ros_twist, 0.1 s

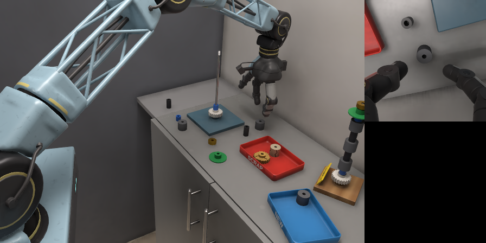R 759 533 894, 1 0 -100, -1 100 0, 52, tips 0 -38 176, 30 124 157, 0 37 178, -30 124 157. Camera 276 -498 1514, 17 83 -53, 98 -20 1

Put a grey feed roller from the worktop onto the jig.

twist: {linear: {x: 0.000, y: -0.003, z: -0.043}, angular: {x: -0.04, y: 0.07, z: -0.01}}
gripper: {position: 0.052}
thumb: {thumb_x: 0.000, thumb_y: 0.000, thumb_z: 0.000}
index: {index_x: 0.000, index_y: 0.000, index_z: 0.000}
middle: {middle_x: 0.000, middle_y: 0.000, middle_z: 0.000}
ring: {ring_x: 0.000, ring_y: 0.000, ring_z: 0.000}
